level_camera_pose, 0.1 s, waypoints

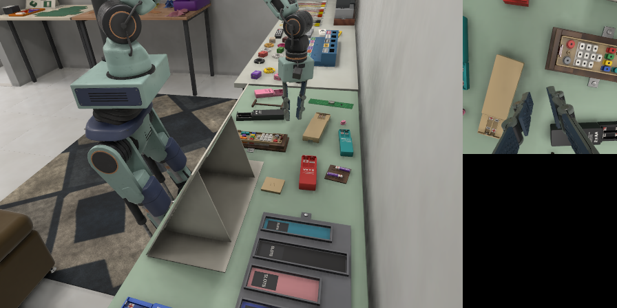R 173 511 977, -1 100 -1, -99 -1 -16, 28. Base. Camera 588, -3 56 83, 100 6 0
R543628494499600499401499484028 B500500500

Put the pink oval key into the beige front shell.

R564628499500600500407500462028 B501500500
